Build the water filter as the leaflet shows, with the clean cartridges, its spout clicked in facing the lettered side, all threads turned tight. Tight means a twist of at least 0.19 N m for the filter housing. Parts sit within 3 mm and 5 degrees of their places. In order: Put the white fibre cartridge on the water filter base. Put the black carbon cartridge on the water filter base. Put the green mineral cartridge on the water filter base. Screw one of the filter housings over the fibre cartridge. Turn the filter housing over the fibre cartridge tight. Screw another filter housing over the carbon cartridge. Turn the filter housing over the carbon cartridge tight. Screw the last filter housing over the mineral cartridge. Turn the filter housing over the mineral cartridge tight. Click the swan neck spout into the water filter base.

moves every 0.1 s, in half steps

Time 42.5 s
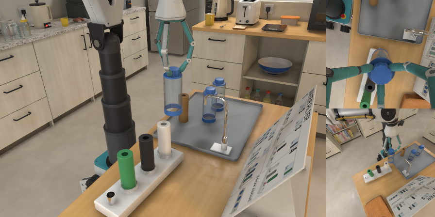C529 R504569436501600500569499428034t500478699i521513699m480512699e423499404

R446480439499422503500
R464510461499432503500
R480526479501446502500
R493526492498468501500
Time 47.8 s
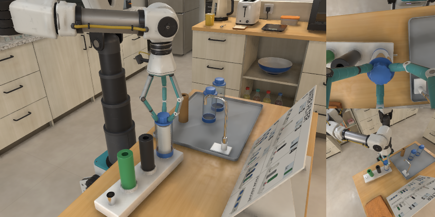C529 R498604428500600500591500542034t500477699i520512699m479511699e413518406

hold
Rt500508498i490494497m510494497
Rt500503499i497498499m503498499
Rt500499500i501500500m499500500
Rt500499500i501501500m499501500
Rt500499500i501501500m499501500
Rt500498500i502502500m498501500
Rt500495500i504503500m496503500
hold
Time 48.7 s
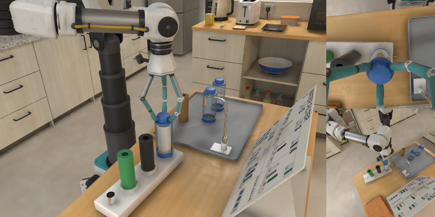C529 R498604429500600500591500542043t500472699i524514699m476513699e413518406

hold
hold
R499498503500494500500
R499498503500456500500i501500501
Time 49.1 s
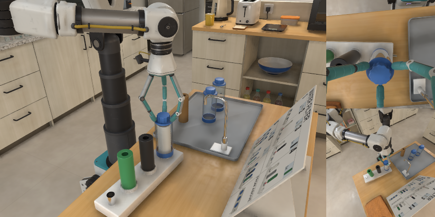C529 R498604429500600500589500545048t500469699i526515699m473515699e413518406

R499498503500412500500
R499496503500380500500m500501500
R499496503500368500500
R499498503500364500500
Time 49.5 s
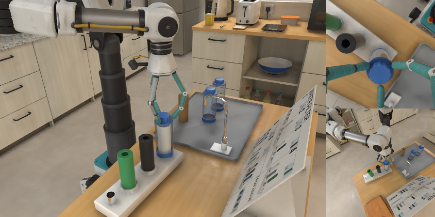C529 R498604429500600500539500592049t500469699i527516700m473515699e413518406

R499498503500364500500
R499498503500364500500e496490498
R499498503500366500500
R499498503499366498500
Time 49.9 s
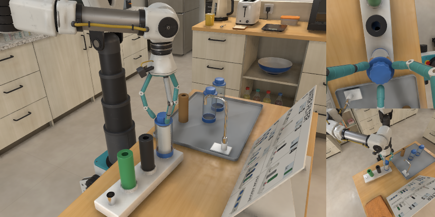C529 R498604429500600500459500591049t500469699i527515700m473515699e414516405

R499498503499366498500
R499496503500364500500e496488498
R499496503500364500500
R501496502500364500500
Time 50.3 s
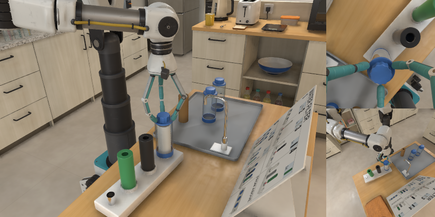C529 R498604428500600500405500531049t500469699i527515700m473515699e414515405

R499498503500366500500
R499498503500366500500
R499498503499364498500
R499498503499364498500e496488498
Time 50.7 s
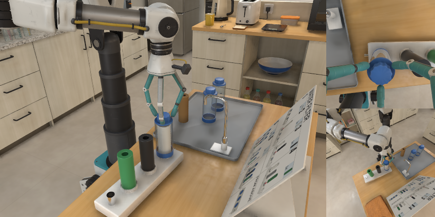C529 R498604428500600500408500460049t500469699i527515700m473515699e414514405

R499498503500364500500
R499496503500366500500
R499496503500366500500
R499498503500366500500
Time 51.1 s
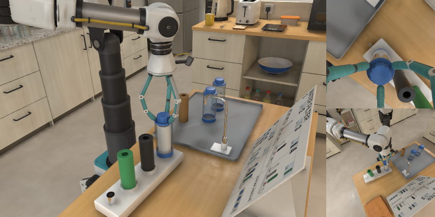C529 R498604428500600500467500406049t500469699i527515700m473515699e414512405

R498498504500364500500
R499498503500364500500e499488498
R499498503500364500500
R499496503500366500500
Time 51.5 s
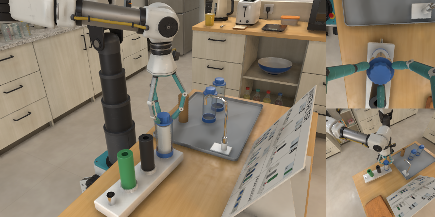C529 R498604428500600500556500417049t500469699i527515700m473515699e415511404

R500498504500366500500
R499496503500364500500
R499498503500372500500
R499498503500410500500
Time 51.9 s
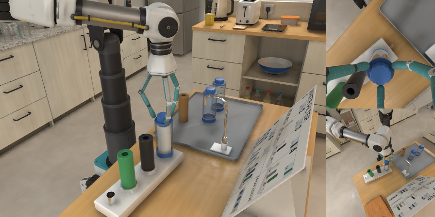C529 R498604428500600500598500482049t500469699i527515700m473515699e415510404

hold
hold
hold
hold
Rt500503500i497498500m502499501
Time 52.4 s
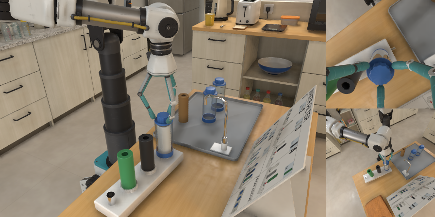C529 R498604428500600500600500493049t500469699i527515700m473515699e415510404

Rt500508500i492496500m506496501
Rt500512500i489494500m510494500
Rt500512500i489494500m511494500
Rt500502499i497498499m503498499
Rt500505497i492495496m509495496
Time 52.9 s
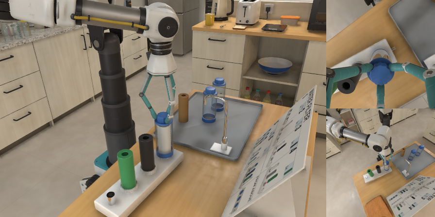C529 R498604428500600500600500493036t500476701i520512701m478513701e415510404

Rt500510496i487491494m514492494
Rt500512497i486491495m515492495
R499496503500506500500t500511497
R499496503500544500500
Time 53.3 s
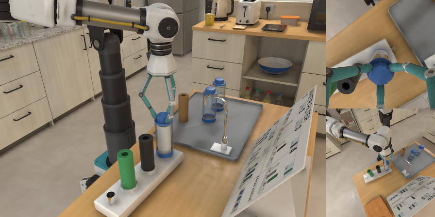C529 R498604428500600501600500492034t500476699i520512700m479512699e415510404

R499496503500588500500e496498500
R499496503500620500500i485493495
R500496504498632501500m512490496
R500498504498636501500
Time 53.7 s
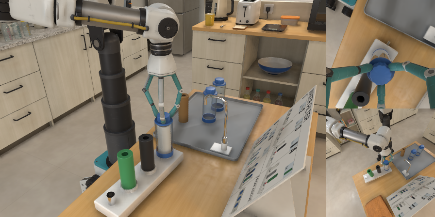C529 R498604428500600501577500436034t500477699i521511700m480513699e415511404

R500498504500636500500
R499496503499636498500
R499496503499636498500e491504501
R499498503500636500500
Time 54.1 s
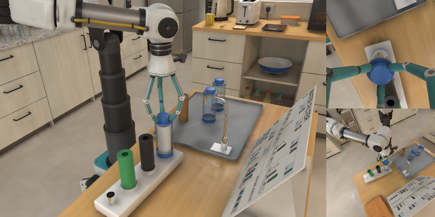C529 R498605428500600500504500400034t500477699i520511699m479512700e414512405

R499498503500636500500
R499498503500634500500
R500496504500634500500e496504500
R500496504500636500500
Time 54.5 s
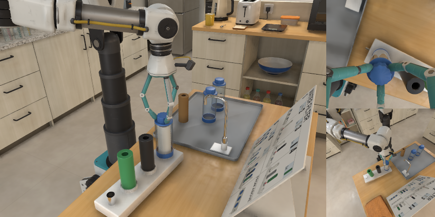C529 R498605428500600500430500429034t500477699i520511699m479512700e414513405

R500498504500636500500
R500498504500636500500
R500498504500636500500
R500496504500636500500e494506501
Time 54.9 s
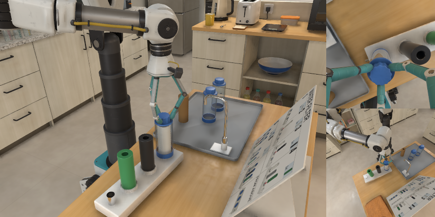C529 R498605428500600500400500504034t500477699i521512699m480513699e414515405

R500496504500636500500
R500498504500634500500
R500498504500634500500m512489495
R500498504500636500500e496502500
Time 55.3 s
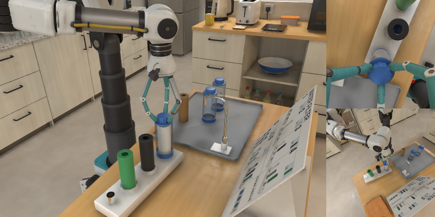C529 R498605428500600500435500576034t500477699i521511699m480512699e414516405

R500498504500636500500
R500496504500636500500
R499498503500636500500i484494495m511490496
R499498503500636500500
